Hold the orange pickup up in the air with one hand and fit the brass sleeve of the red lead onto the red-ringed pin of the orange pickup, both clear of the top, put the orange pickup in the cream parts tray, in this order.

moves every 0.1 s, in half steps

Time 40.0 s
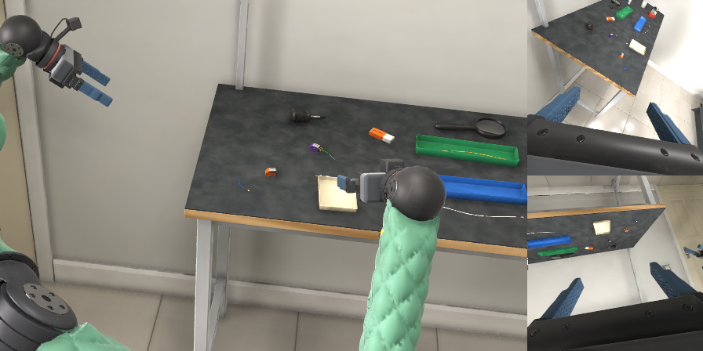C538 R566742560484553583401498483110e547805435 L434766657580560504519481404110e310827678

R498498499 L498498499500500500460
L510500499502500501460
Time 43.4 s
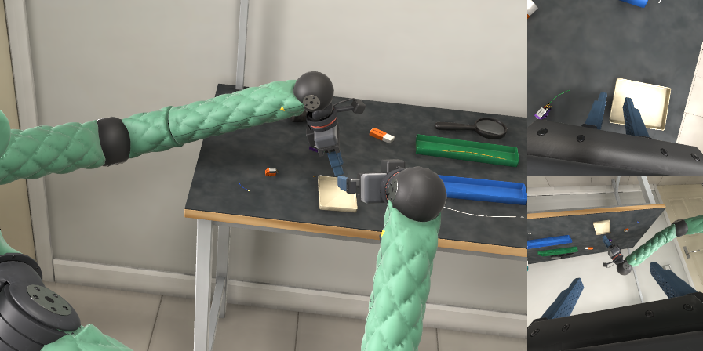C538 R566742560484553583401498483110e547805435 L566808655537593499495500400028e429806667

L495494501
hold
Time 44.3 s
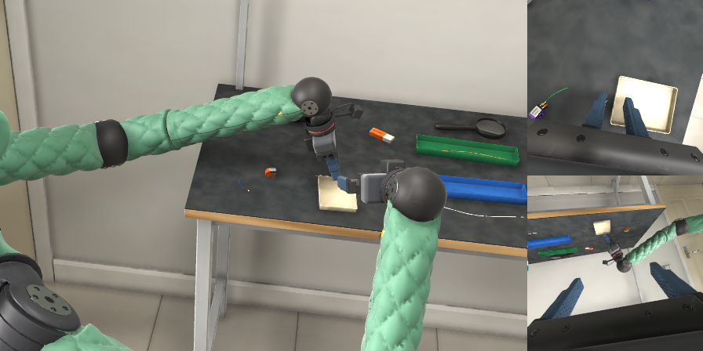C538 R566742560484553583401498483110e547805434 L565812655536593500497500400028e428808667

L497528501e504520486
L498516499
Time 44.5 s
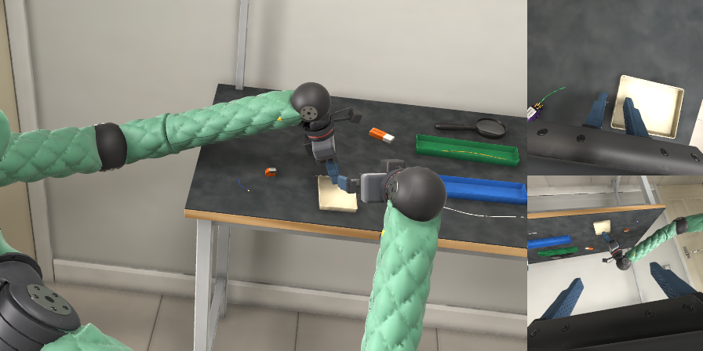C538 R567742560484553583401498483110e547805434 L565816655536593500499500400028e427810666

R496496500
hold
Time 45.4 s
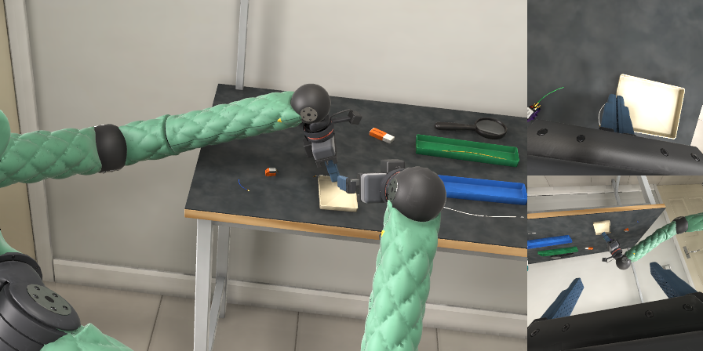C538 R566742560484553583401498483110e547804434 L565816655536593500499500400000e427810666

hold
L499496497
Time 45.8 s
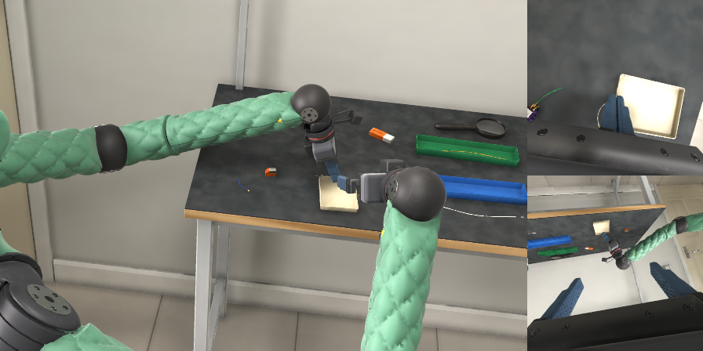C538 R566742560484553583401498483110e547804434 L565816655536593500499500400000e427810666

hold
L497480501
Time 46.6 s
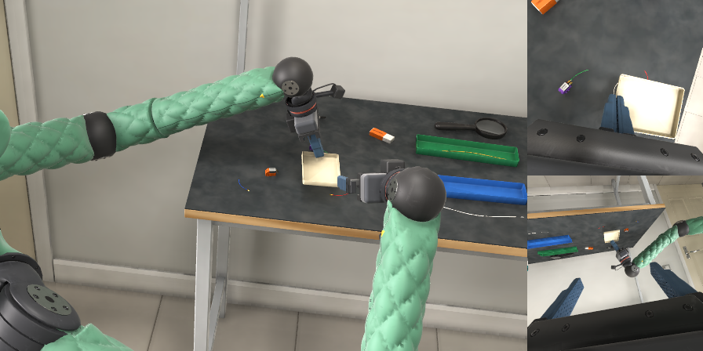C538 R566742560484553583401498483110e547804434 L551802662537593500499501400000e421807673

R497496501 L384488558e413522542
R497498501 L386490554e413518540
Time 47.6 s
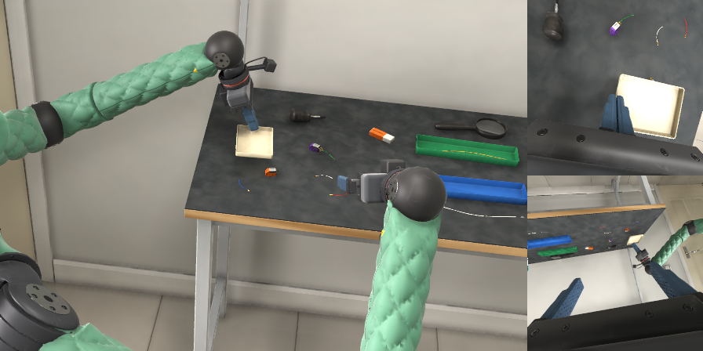C538 R567742560484553583401498483110e547805434 L516800679537593500499500400000e387811687

hold
R495508516498496492460
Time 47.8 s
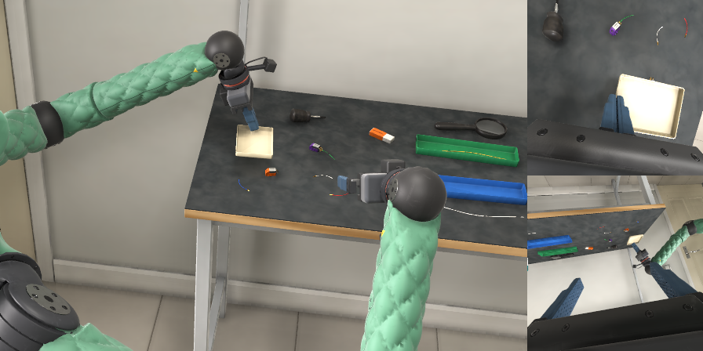C538 R567742560484554583401498483110e547805434 L516800679536593500499500400000e387811687

R493520535493492484460 L496496500
R495538562485488473460
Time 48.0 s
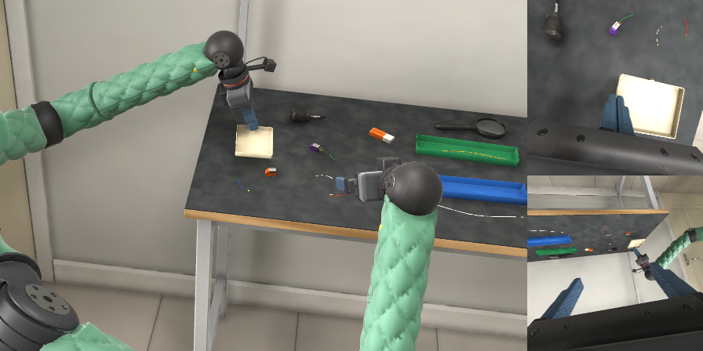C538 R566745565485557581402504479110e548805437 L516800679536593500499500400000e387811687

R495552580481482464500
R494564598478476458500
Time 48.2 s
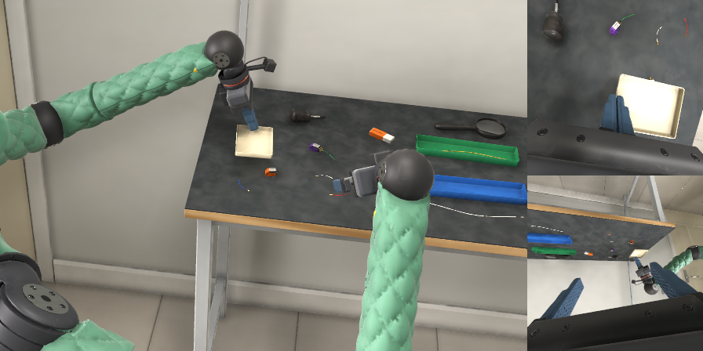C538 R566750572487563577404513474110e550803443 L516800679536593500499500400000e387811687

R493568604478472455500
R492568606476470454500
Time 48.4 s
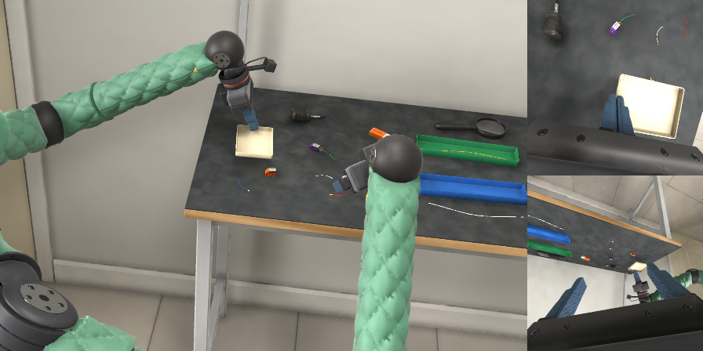C538 R566759585492573568413528460089e553802453 L516800679536593500499500400000e387811687

R495570605475468456460
R493568604473466459460 L498496499
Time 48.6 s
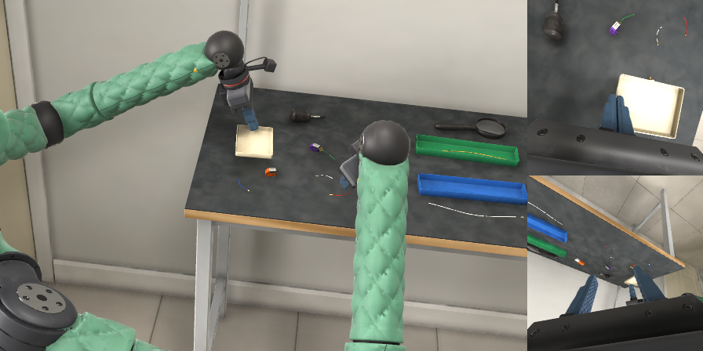C538 R566767597496580560423536447050e555800463 L516800679536593500499500400000e387811687

R493568604472466461460
R494568607471464462476e503484619
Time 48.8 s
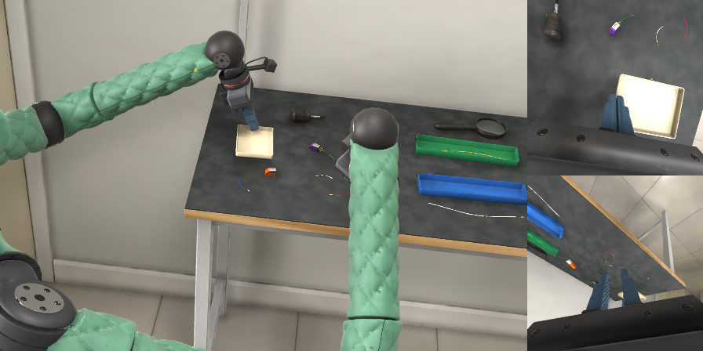C538 R566773605499585553433539437020e556798473 L516800679536593500499500400000e387811687

R496570608470462464500
R495568605469462466500
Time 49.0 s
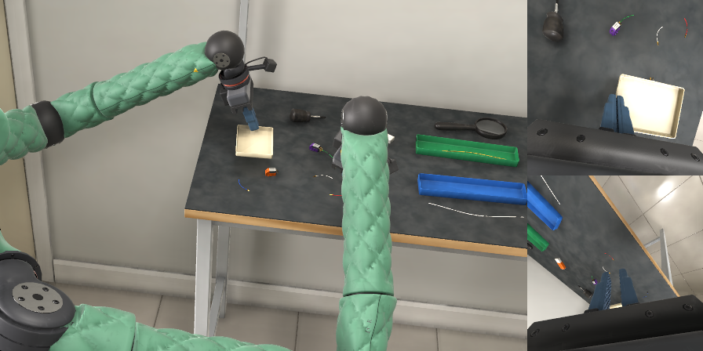C538 R565782619504591541452538421015e556796485 L516800679536593500499500400000e387811687

R495568605468460468500 L497496498
R495566601467460474500
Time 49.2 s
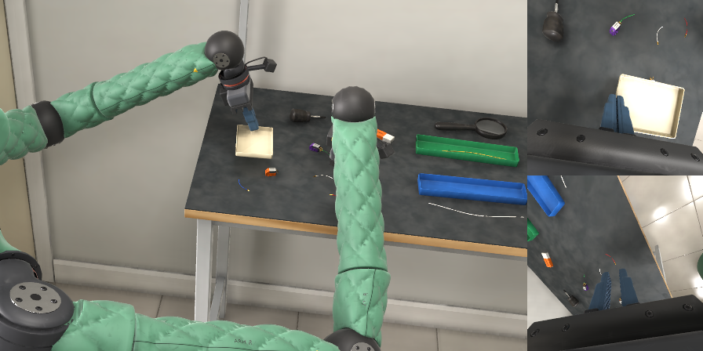C538 R565790630509595531468532411015e556792496 L516800679536593500499500400000e387811687

R494570595465462480500
R493574568464470495500
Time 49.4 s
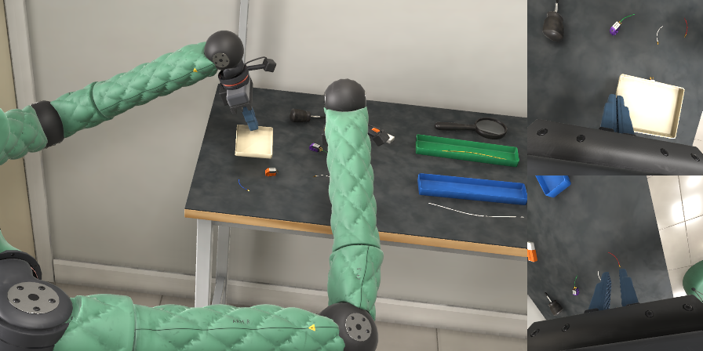C538 R565795638511597522478524405015e554788508 L516800679537593500499500400000e387811687

R493578533465482510500e483470582
R494562506470492515500e491466548 L499496497
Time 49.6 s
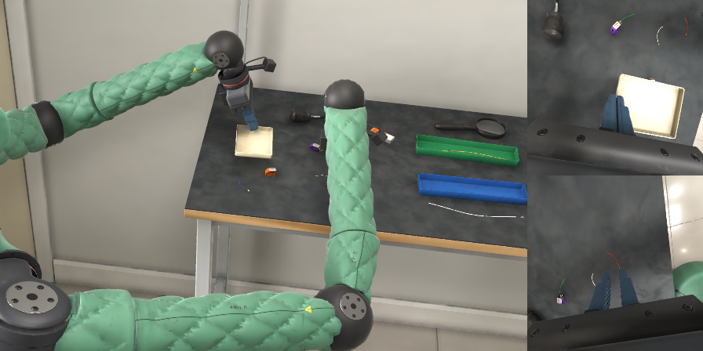C538 R564806642505600506486507401015e552786516 L516800680537593500499500400000e387811687

R498540496480498514500e496464530
R497518494491500508500e497480521
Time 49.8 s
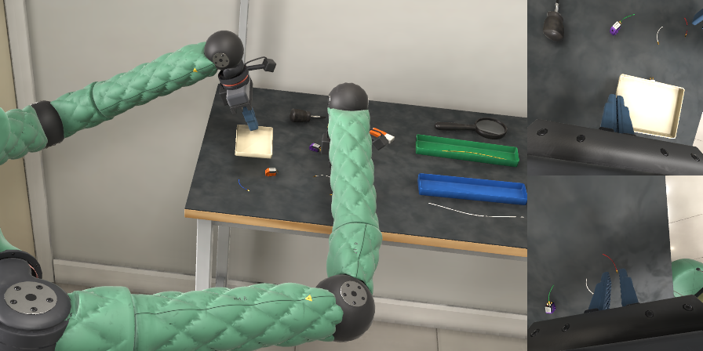C538 R564809642502600501486501401015e552781518 L516800679537593500499500400000e387811687

Re495498516
R499496497
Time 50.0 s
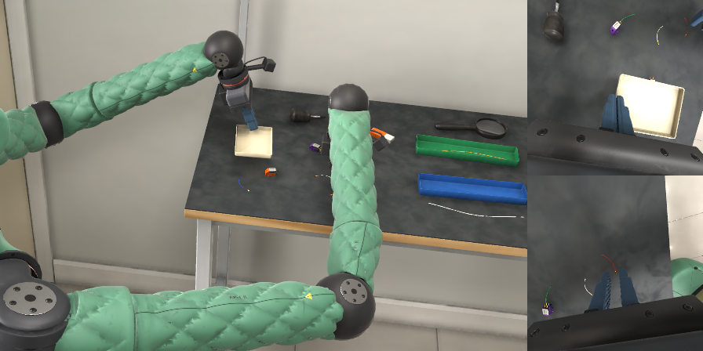C538 R563810642500600500486500401015e553780518 L516800679537593500499500400000e387811687

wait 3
L499496497
R499494495
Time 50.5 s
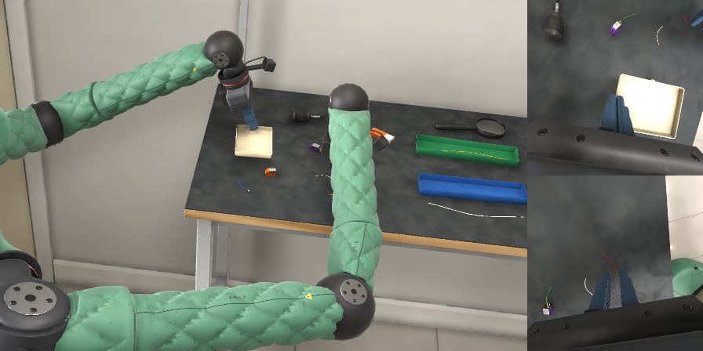C538 R564810642500600500486500401015e553781518 L516800680537593500499500400000e387811687

hold
hold
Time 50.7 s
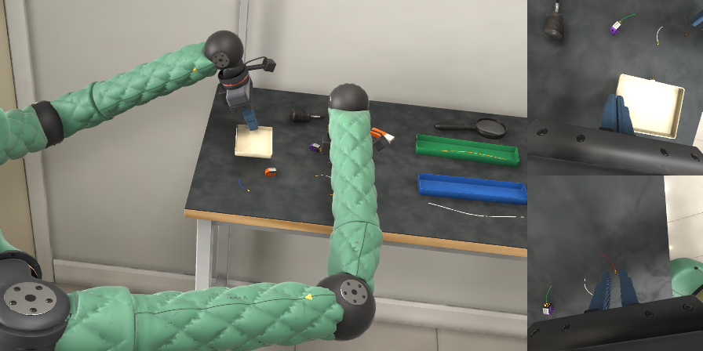C538 R563810642500600500486500401015e553780518 L516800679537593500499500400000e387811687

hold
R505514499
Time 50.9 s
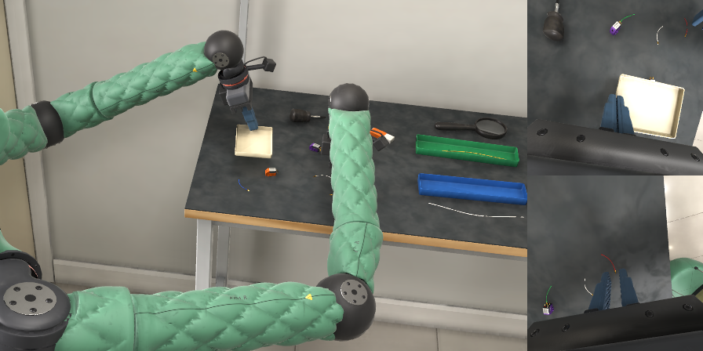C538 R563810642500600500486500401015e553780518 L516800679537593500499500400000e387811687

R508530498500502500500
R506534497
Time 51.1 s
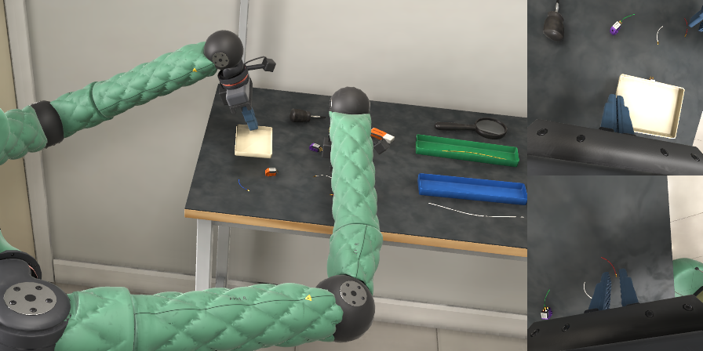C538 R564813642500600500485500401015e552782518 L516800680537593500499500400000e387811687

R502526497
R499522497
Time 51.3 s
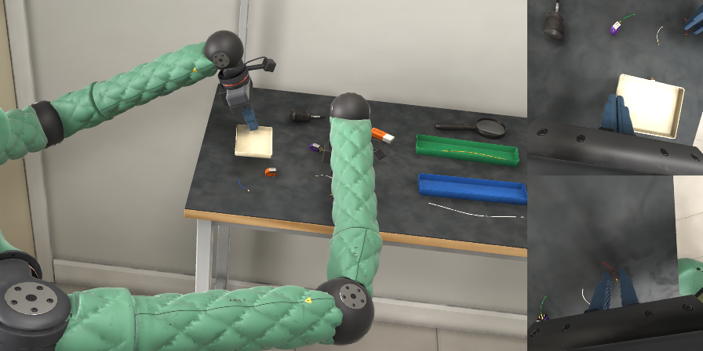C538 R565815642500600500485500401015e552783517 L516800680537593500499500400000e387811687

R499516497
R499508497
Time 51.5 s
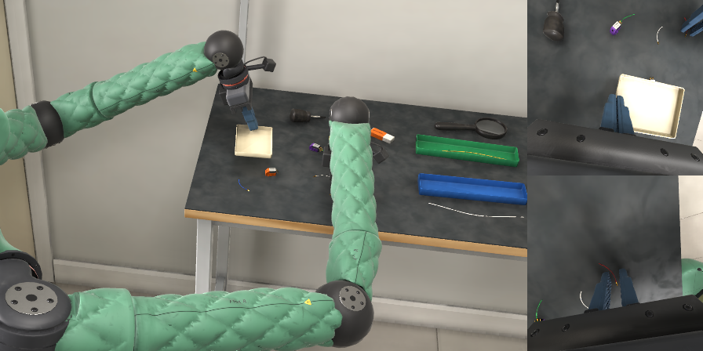C538 R565818642500600500485500401015e552784517 L516800679537593500499500400000e387811687

hold
hold
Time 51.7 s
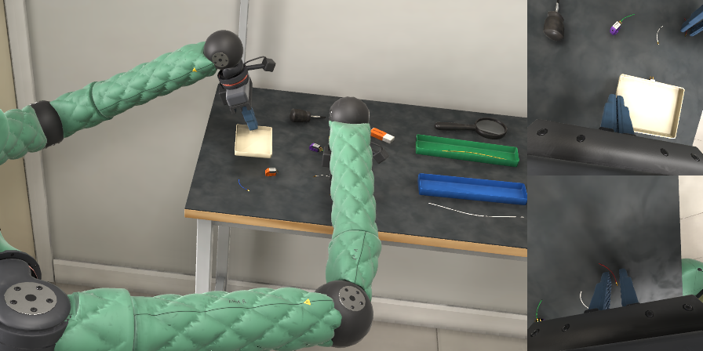C538 R565818642500600500485500401015e552784517 L515800680537593500499500400000e387811687

R498500499
R498496499
hold
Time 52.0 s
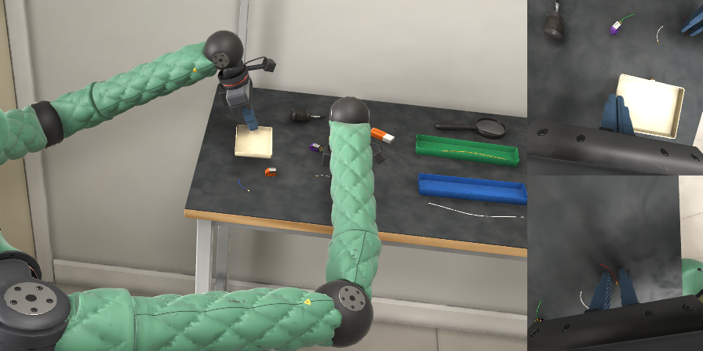C538 R565818642500600500485500401015e552784517 L516800680537593500499500400000e387811687

R498500499500500500485
hold
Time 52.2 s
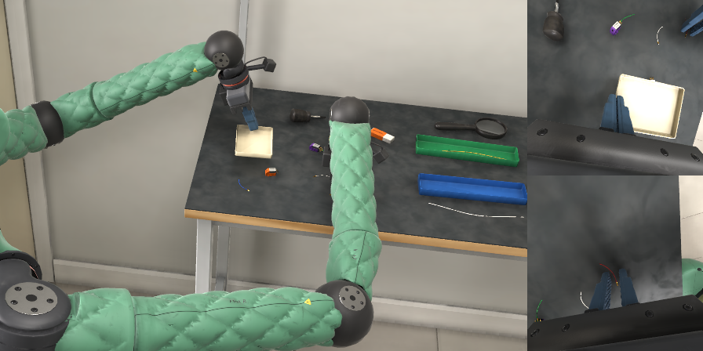C538 R565818642500600500485500401015e552784517 L516800680537593500499500400000e387811687

L499496497
hold
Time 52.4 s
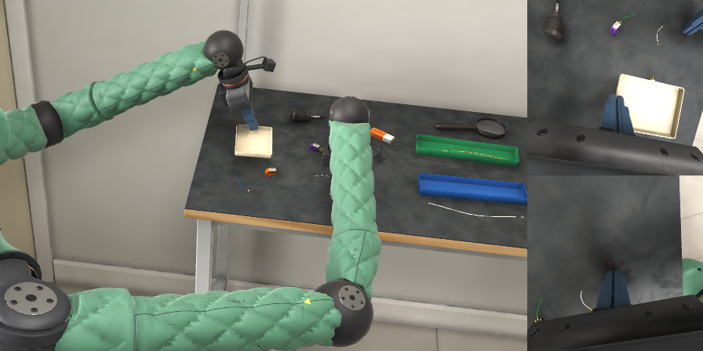C538 R565818642500600500485500401001e552784517 L516800679537593500499500400000e387811687

R499496497 L502498497
R499482497 L511498493
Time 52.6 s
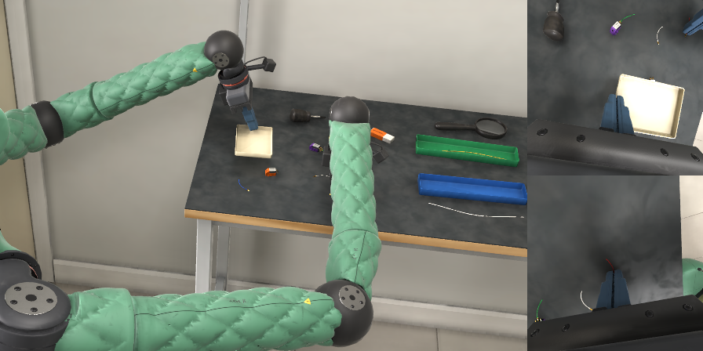C538 R565818642500600500485500401001e552784517 L516800680537593500499500400000e387811687

R499462497502498501500 L522498485
R501436494509492505500 L539498476
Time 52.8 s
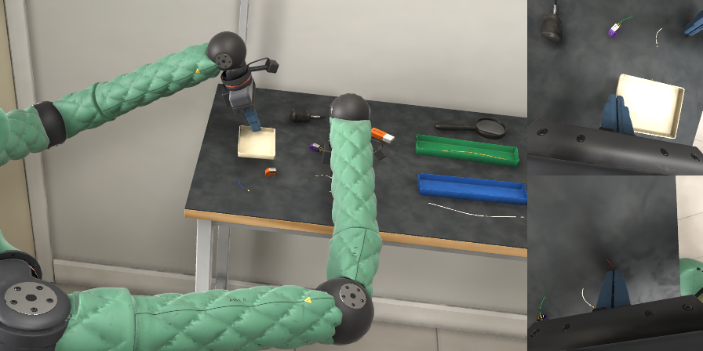C538 R565815642500600500485500401001e552782518 L518800678537593499499500400000e389811686

R503428490516482512500 L555500469
R510434487528468519500 L571502460e575500469
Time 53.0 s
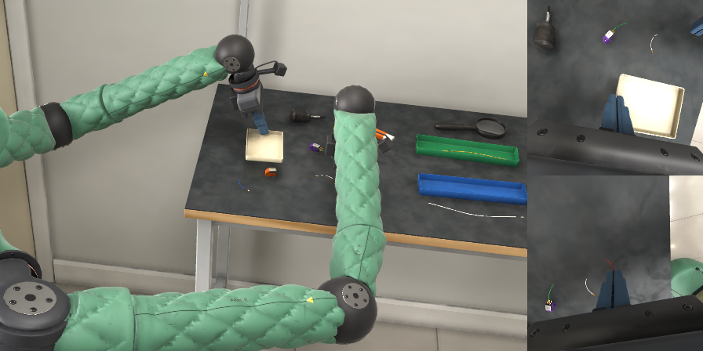C538 R565807641496600505491505401001e554780515 L524800676537593499499500400000e394810685

R513450485540458523500 L580502456e584502463
R515458481549452523500 L589506454
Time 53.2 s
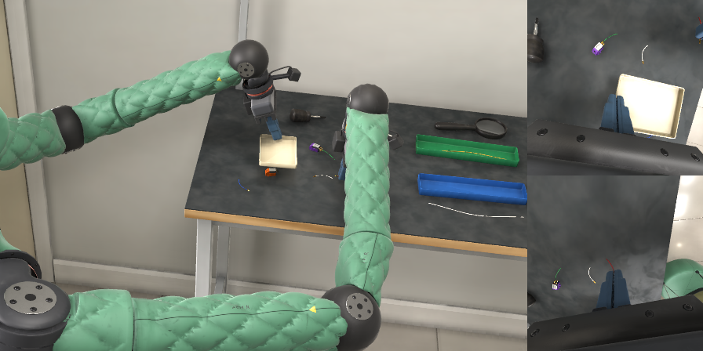C538 R567802640487598518505518402001e555782509 L532801671536593499499500400000e402810681

R514458483553452521500 L589506454
R514456483556454516500 L589504454
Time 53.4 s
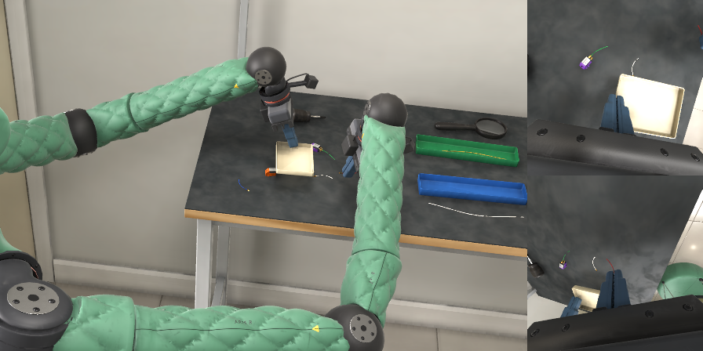C538 R568799639478593529517533407001e556786503 L539802668536593499499500400000e410809678

R512456484556458511500 L586502455
R512458484555462509500 L586504455
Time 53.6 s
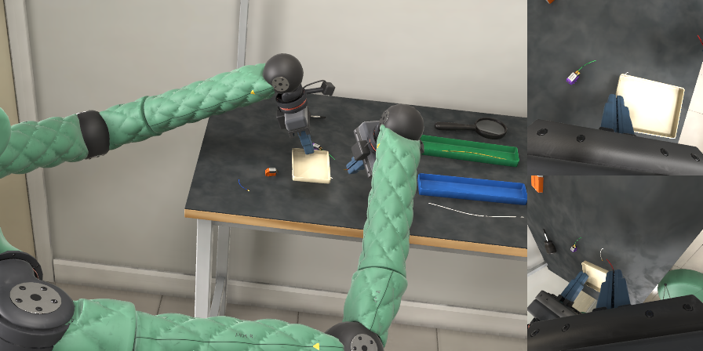C538 R570794637465582545531555423001e556791497 L551803662536593499499500400000e418807674

R510462487549470507500e486554488 L579504458e576488452
R505472491535480504500 L559518469
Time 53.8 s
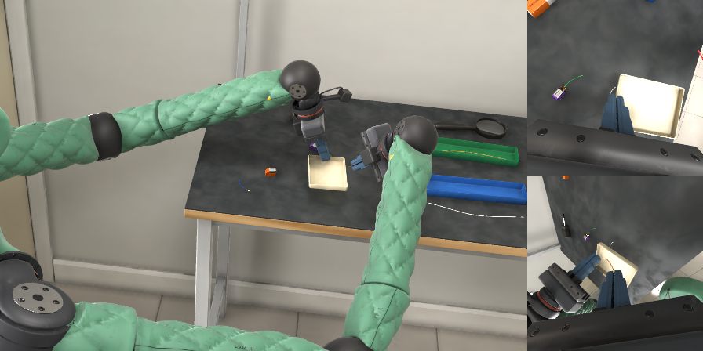C538 R571790635458572555538569438001e555796494 L560804657536593500499500400000e426805669

R500482496524488502500 L536528481
R498488499 L513530494
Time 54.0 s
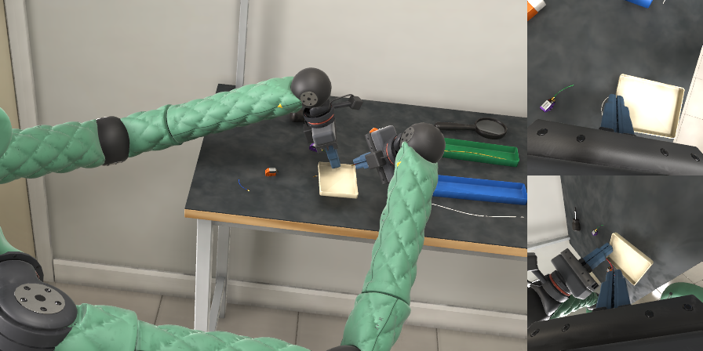C538 R572788634455567559540574447001e554799493 L564807655536593500499500400000e429806667

R496494500504498500500 L501522498
R497494501500498500500 L496510502
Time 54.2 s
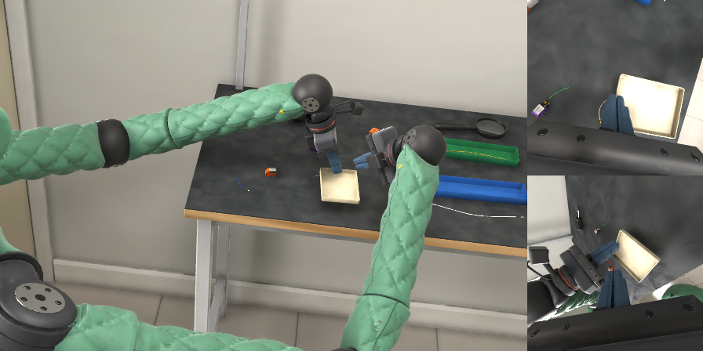C538 R572788634454566560540575448001e554800493 L565810655536593500499500400000e429807666

L497502501
hold
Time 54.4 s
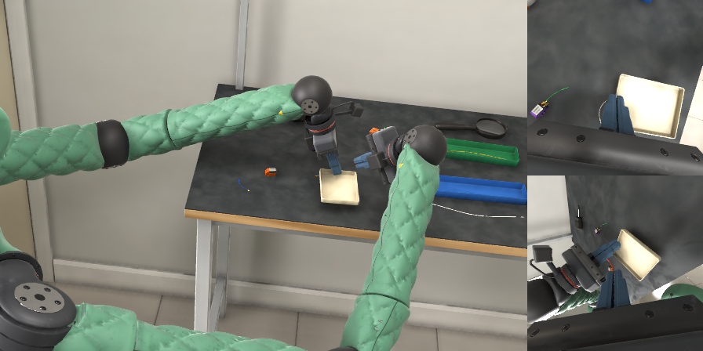C538 R572788634453566559541575448001e554800493 L565811655536593500499500400000e429807666

hold
R496496500 L497496501
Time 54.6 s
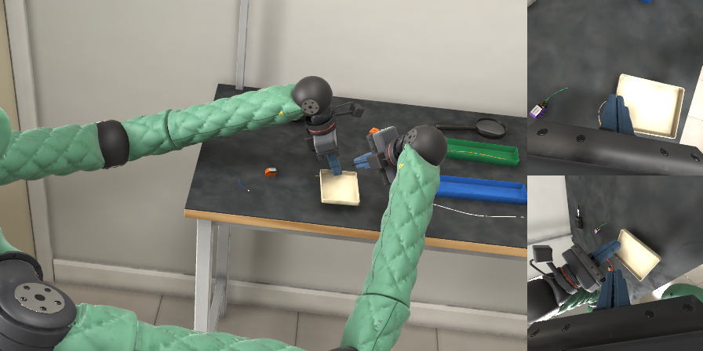C538 R572788634453566559540575448001e554800493 L565811655536593500499500400000e429807666

hold
R495496501
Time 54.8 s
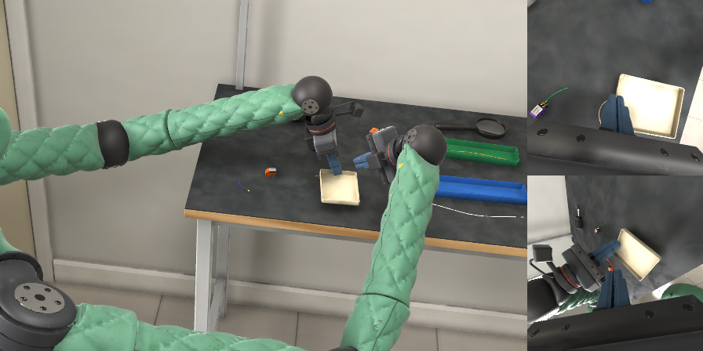C538 R572788634453566559541575448001e554800493 L565811655536593500499500400000e429807666

R494496503 L497496501
R493496505
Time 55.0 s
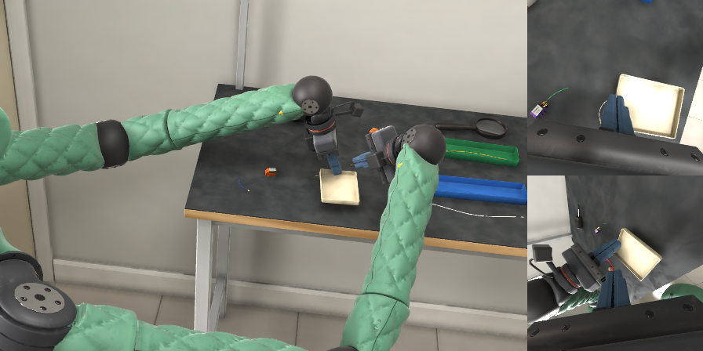C538 R571788635453566559541575448001e554800493 L565811655536593500499500400000e429807666

L497496501
R496496500
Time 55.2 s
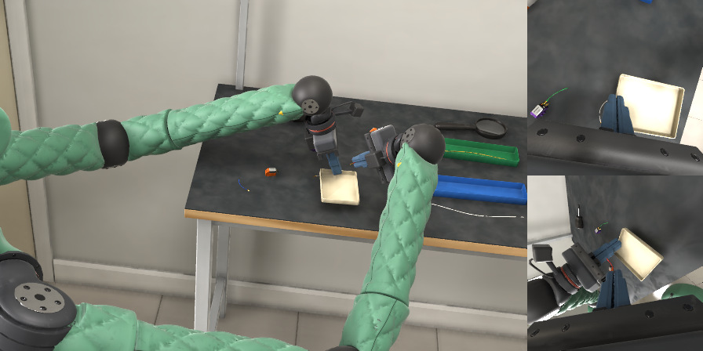C538 R571788635453566559541575448001e554800494 L565811655536593500499500400000e429807666

L496496500
hold
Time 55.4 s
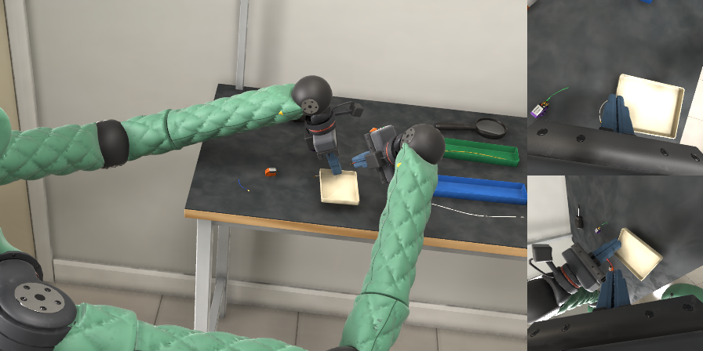C538 R571787635453566559541575448001e554800493 L565811655536593500499500400000e429807666

L497504501
R497496501 L497516501
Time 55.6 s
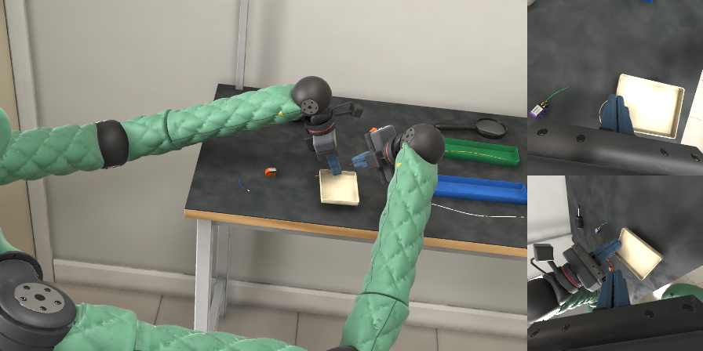C538 R571787635453566559541575448001e554800493 L565812655536593500499500400000e428808666

L497524501
L497522501
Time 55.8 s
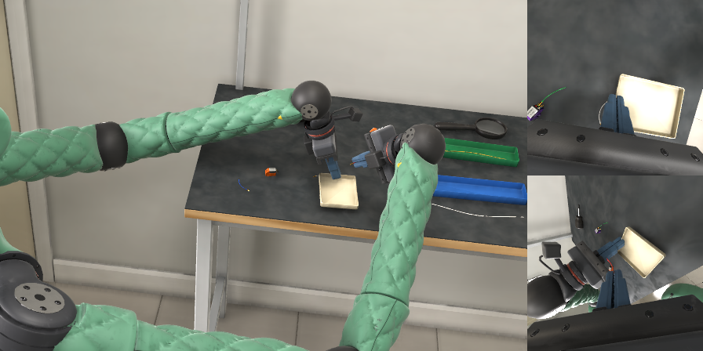C538 R571787635453566559540575448001e554800494 L565814655536593500499500400000e428809666

L498514499500500500518
hold
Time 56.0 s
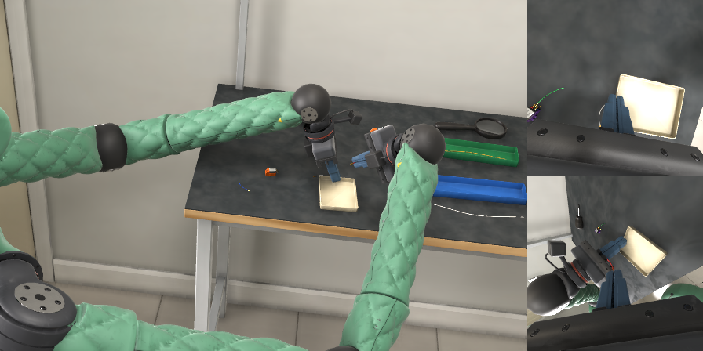C538 R571787635453566559541575448001e554800494 L565816655536593500499500400000e427810666

hold
hold
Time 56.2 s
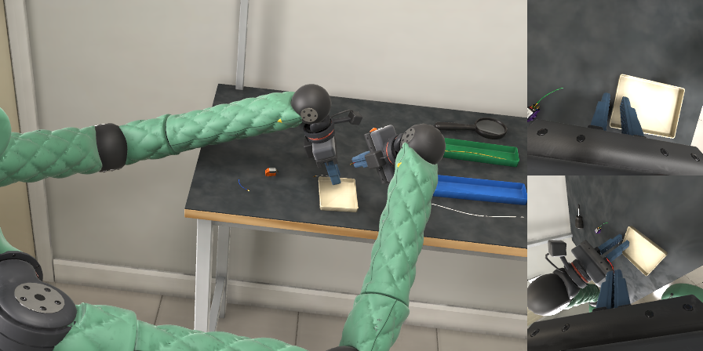C538 R571787635453566559541575448001e554800494 L565816655536593500499500400018e427810666

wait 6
L497496498
hold
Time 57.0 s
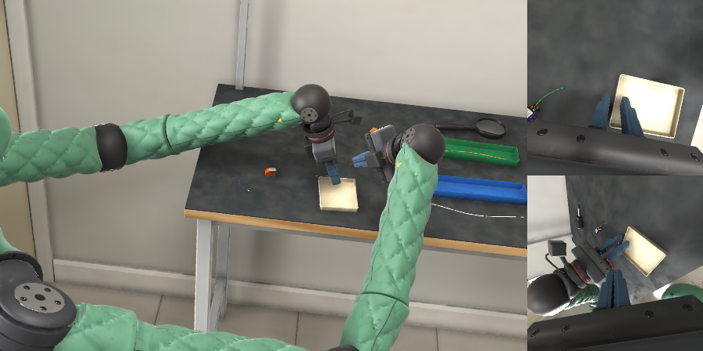C538 R571787635453566559540575448001e554800494 L565816655536593500499500400018e427810666

hold
hold
L497478501
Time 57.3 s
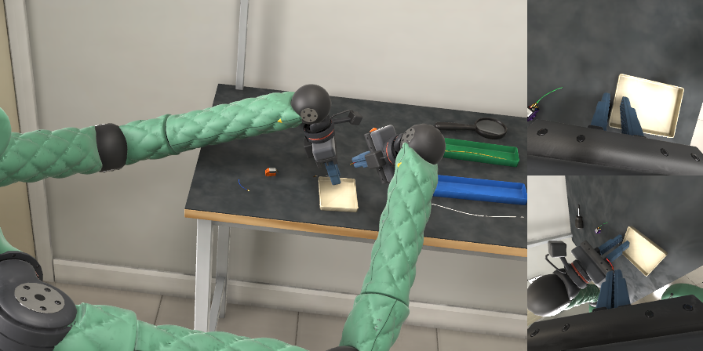C538 R571787635453566559540575448001e554800494 L565816655536593500499500400018e427810666

L496458500
L486436501e514480499
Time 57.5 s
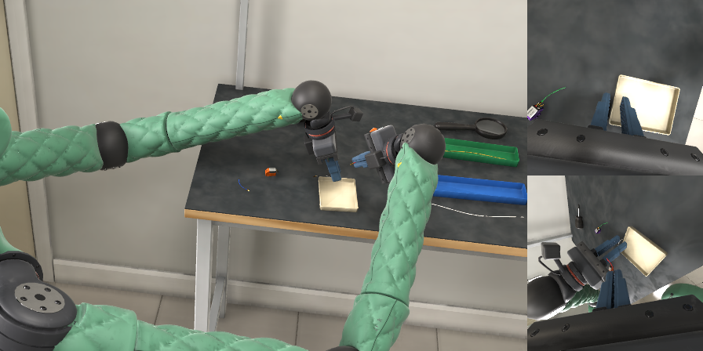C538 R571787635453566559540575448001e554800494 L565812655536593500499500400018e428808667

L468432503500498500512
L432448507499494502500
